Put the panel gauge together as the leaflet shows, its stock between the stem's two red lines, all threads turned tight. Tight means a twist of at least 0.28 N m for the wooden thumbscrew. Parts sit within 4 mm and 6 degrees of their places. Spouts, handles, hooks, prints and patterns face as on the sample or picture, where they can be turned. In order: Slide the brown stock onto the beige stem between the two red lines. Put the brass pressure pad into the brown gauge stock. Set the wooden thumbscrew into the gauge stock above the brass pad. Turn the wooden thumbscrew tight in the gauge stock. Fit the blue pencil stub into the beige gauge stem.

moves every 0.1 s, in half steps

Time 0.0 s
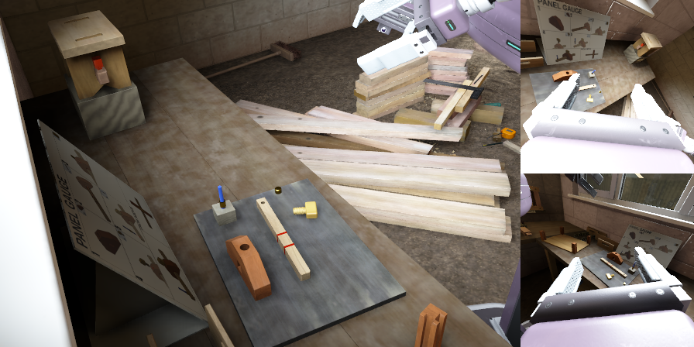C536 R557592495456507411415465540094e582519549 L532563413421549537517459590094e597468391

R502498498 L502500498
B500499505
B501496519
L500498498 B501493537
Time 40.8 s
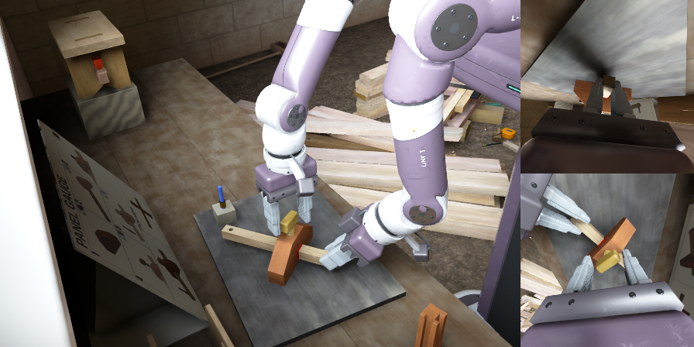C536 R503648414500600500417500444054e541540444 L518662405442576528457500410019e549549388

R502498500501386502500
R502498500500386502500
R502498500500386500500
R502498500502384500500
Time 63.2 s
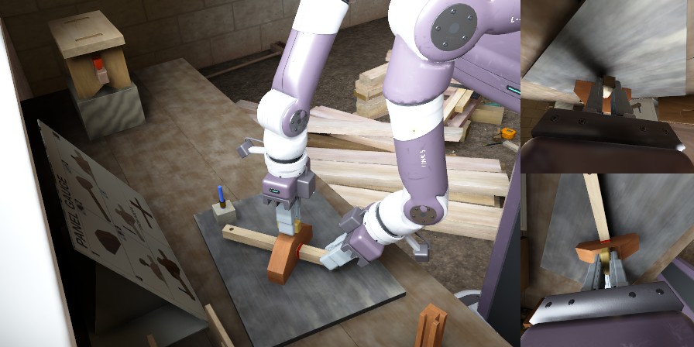C536 R503650413500600500555500584015e537538441 L519662405442576528457500410019e549549388

R501500502497616497500
R503500503498616500500
R503500503500616500500
R503500503499616498500
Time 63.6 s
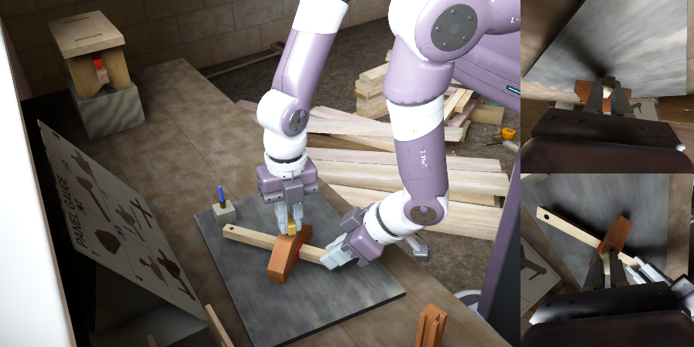C536 R503650413500600500599500514015e537538441 L519662405442576529456500410019e549549388

R503500503499616498500
R503500503498616500500e503508505 Le498500500
R504502501498616500500
R504500501499618498500
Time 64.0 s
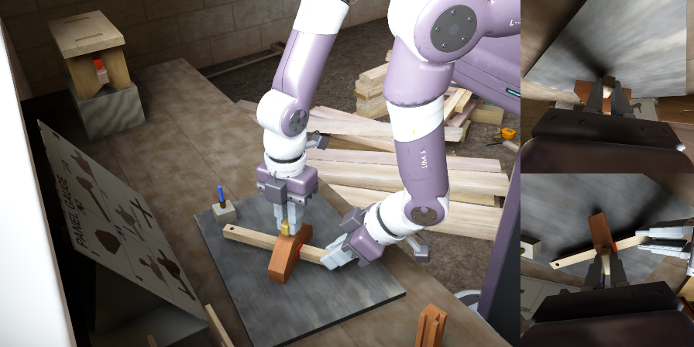C536 R503650413500600500577500436015e537538441 L519662405442576529456500410019e549549388

R503500503499616498500
R501500502499616498500
R503500503498616500500
R504500501498616500500
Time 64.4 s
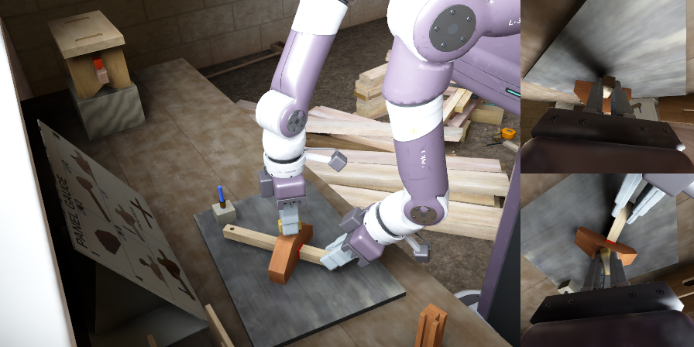C536 R503650414500600500503500400015e537539441 L519662405442576528456500410019e548549388

R504500501498618500500
R504500501498620500500
R502498499498618500507
R500498498498602500507
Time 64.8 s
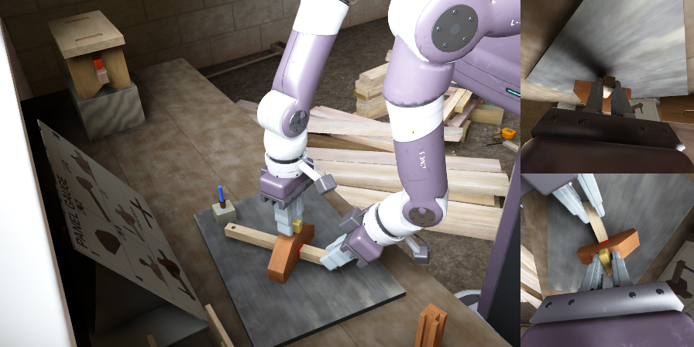C536 R503651414500600501432501427022e537538441 L519662405443576530454500411019e549549387

R500498498498582500507
R500498498496552499507
R501498496498526501507
R499498496498514501507
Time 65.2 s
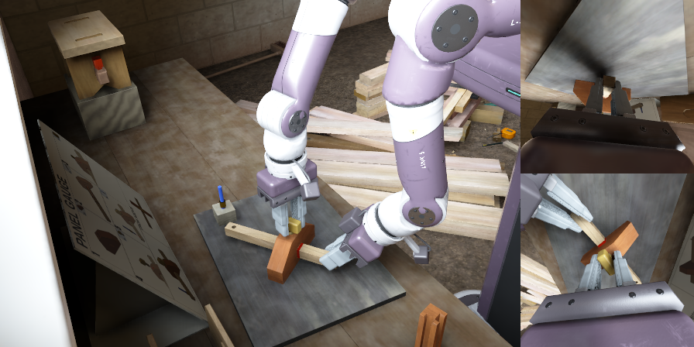C536 R503651414500600501416501446027e537538441 L519662405442576530454500411019e549549387

R500498498498510501507
hold
R500498498498508501507
hold
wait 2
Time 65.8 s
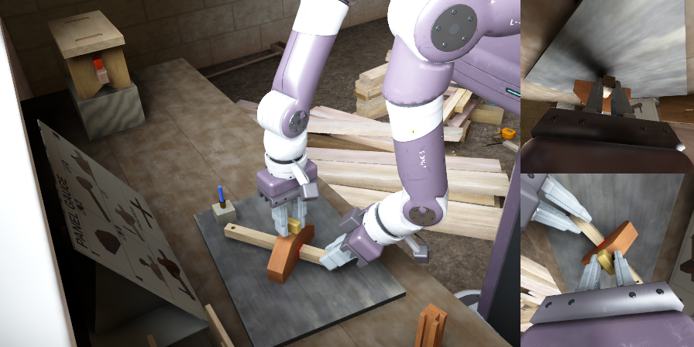C536 R503651414500600500415500448027e537538441 L519662405442576529455500411019e549549387

R500498500498506500500
R500498500498506500525
hold
hold
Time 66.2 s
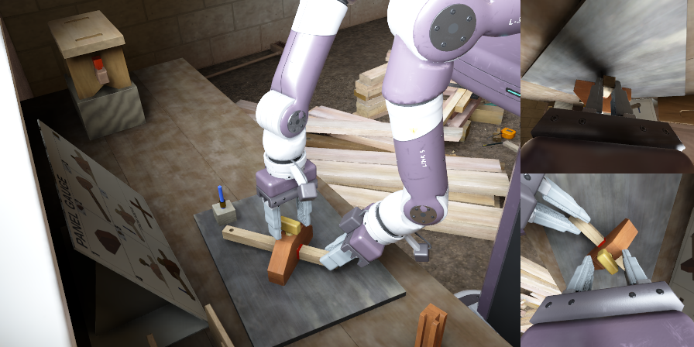C536 R503651414501600500414500450052e537539441 L519662405442576528457500410019e548549388

hold
R501492502
R501480504
R492466519496506501500
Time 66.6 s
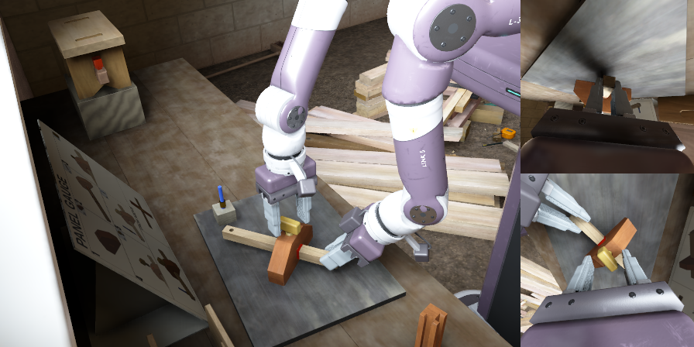C536 R503648414500600499413500450052e537537442 L519662405442576528457500410019e548549388

R476456542485520501500
R461454563473534500500
R451462579465546500500
R445472586461554499478
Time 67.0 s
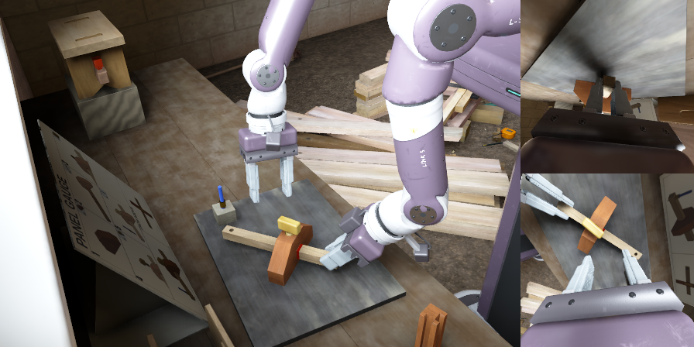C536 R494640427497598479403492476049e534528455 L519662405442576528457500410019e548549388

R443480587457556500500
R443484587455558500500
R441486585455560500500
R441490577457560500500
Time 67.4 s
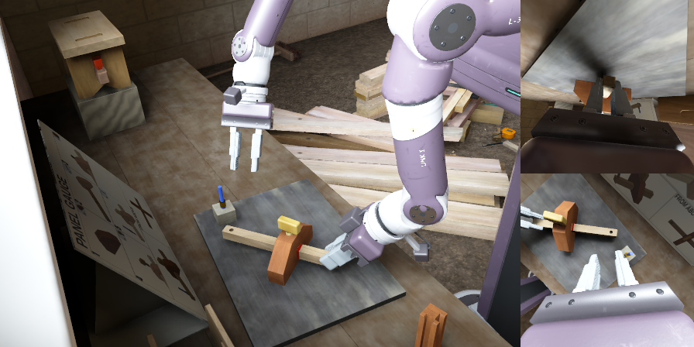C536 R483637443486588455402492516030e532530476 L519662405442576528457500410019e548549388

R446498563459556501500
R459506544467544500500
R475514519479528501500
R489514502489514502500
